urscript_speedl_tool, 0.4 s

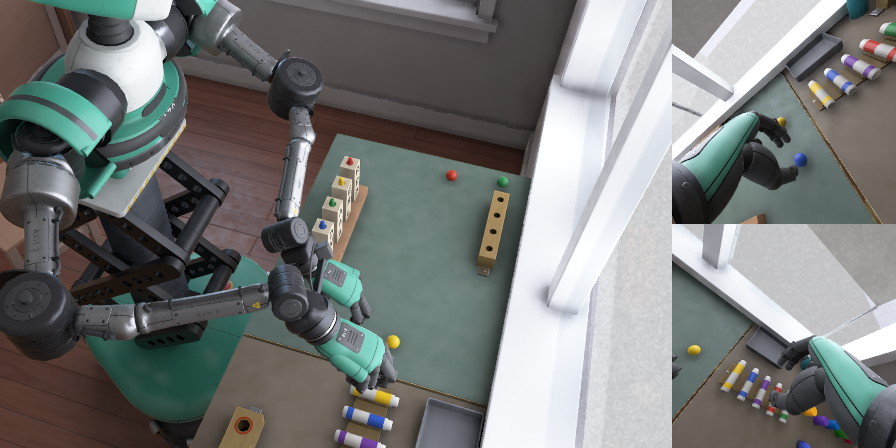R 45 965 487, 0 100 0, 95 0 -30, 41, tips 16 19 124, 24 75 125, 6 75 125, -10 41 66, -21 39 59. L 17 1096 662, 0 100 1, -95 0 30, 36, tips 15 -21 124, 23 -72 126, 6 -72 125, -10 -40 66, -22 -39 60. Base. Camera 1157, 1 78 63, 100 -1 0

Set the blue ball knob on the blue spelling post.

speedl(in_tool([0.000, 0.000, 0.000, 0.00, 0.00, 0.00]), a=5) # right
rq_move(145) # right
set_thumb([0.000, 0.000, 0.000]) # right
set_index([0.000, 0.000, 0.000]) # right
set_middle([0.000, 0.000, 0.000]) # right
set_ring([0.000, 0.000, 0.000]) # right
set_little([0.000, 0.000, 0.000]) # right
speedl(in_tool([-0.001, 0.000, 0.004, 0.00, 0.01, 0.01]), a=5) # left
rq_move(158) # left
set_thumb([0.000, 0.000, 0.000]) # left
set_index([0.000, 0.000, 0.000]) # left
set_middle([0.000, 0.000, 0.000]) # left
set_ring([0.000, 0.000, 0.000]) # left
set_little([0.000, 0.000, 0.000]) # left
set_base([0.000, 0.000, 0.000])
